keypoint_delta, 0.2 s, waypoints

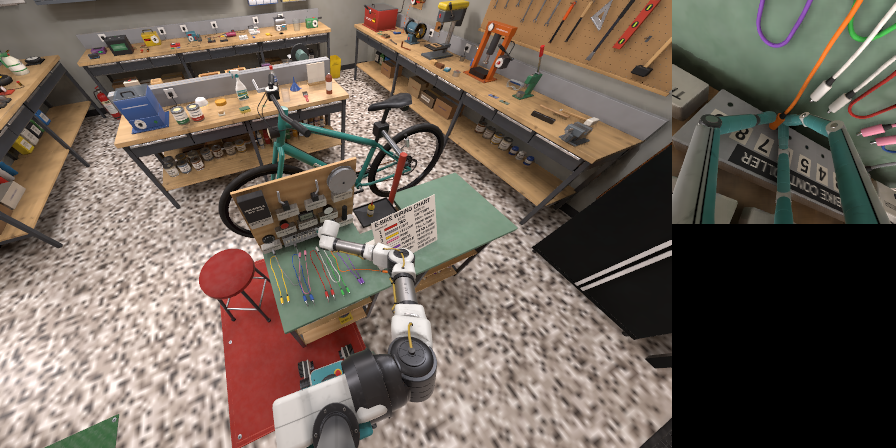R -98 1125 739, -22 87 43, -89 0 -45, 4, tips 0 -18 197, 3 1 200, -3 1 199. Base. Camera 1167, -1 80 59, 100 1 0

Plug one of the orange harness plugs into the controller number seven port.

R496498508537499521459499481t500528489i461478475m539479475 B500500500
